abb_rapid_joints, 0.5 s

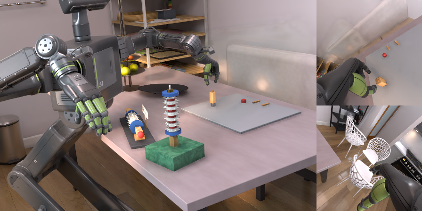R joints 92 112 -63 129 -95 84 -142, 298 -462 268, 0 0 -100, 94 -35 0, 96, tips 15 -12 123, 21 106 124, 4 106 125, -13 107 122, -28 104 102. L joints 101 89 -103 119 52 -89 91, 391 488 133, 0 -1 -100, -50 -87 1, 23, tips 16 -20 125, 15 -73 126, 7 -43 75, -10 -40 66, -22 -39 60. Torso joints 332. Base. Camera 816 -1284 604, -35 89 -30, 93 35 -8
T_ROB_R: MoveAbsJ [91.9,111.5,-62.7,129.5,-94.8,84.0,-141.6], vmax, fine, tool0;
T_ROB_R: g_MoveTo 96.0;
T_ROB_R: Set_thumb [15.0,-12.0,123.1];
T_ROB_R: Set_index [21.1,105.6,124.2];
T_ROB_R: Set_middle [4.0,106.3,125.3];
T_ROB_R: Set_ring [-12.5,106.7,121.6];
T_ROB_R: Set_little [-28.1,104.4,102.2];
T_ROB_L: MoveAbsJ [101.1,89.2,-103.2,119.5,52.5,-88.7,91.4], vmax, fine, tool0;
T_ROB_L: g_MoveTo 23.4;
T_ROB_L: Set_thumb [15.5,-19.9,124.8];
T_ROB_L: Set_index [15.4,-73.3,125.6];
T_ROB_L: Set_middle [6.6,-43.3,74.6];
T_ROB_L: Set_ring [-9.9,-40.3,66.1];
T_ROB_L: Set_little [-21.5,-39.3,59.6];
Set_torso [331.6];
Set_base [0.0,0.0,0.0];

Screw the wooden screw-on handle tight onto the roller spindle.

T_ROB_L: MoveAbsJ [98.0,88.4,-105.0,118.9,50.1,-84.9,93.5], vmax, fine, tool0;
T_ROB_L: Set_index [15.4,-73.4,125.6];
T_ROB_L: Set_middle [6.6,-43.3,74.7];
T_ROB_L: Set_ring [-9.9,-40.5,65.9];
T_ROB_L: Set_little [-21.2,-39.5,59.5];
